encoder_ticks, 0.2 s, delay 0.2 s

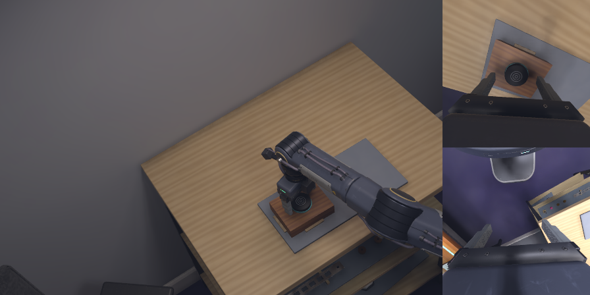R joints -24 27 25 90 -24 82 55, 377 9 252, 0 0 -100, 0 100 0, 110. L joints 60 46 33 49 -40 79 -173, 437 653 81, 0 0 -100, 66 -75 0, 90. Torso joints 515. Camera -468 697 1563, 60 8 -80, -10 -98 -18
1772,2352,2329,3074,1771,2979,2675,110,2731,2567,2427,2605,1596,2944,83,90,515

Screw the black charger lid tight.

1772,2352,2329,3075,1771,2978,2675,110,2789,2428,2489,2748,1621,2963,124,90,515
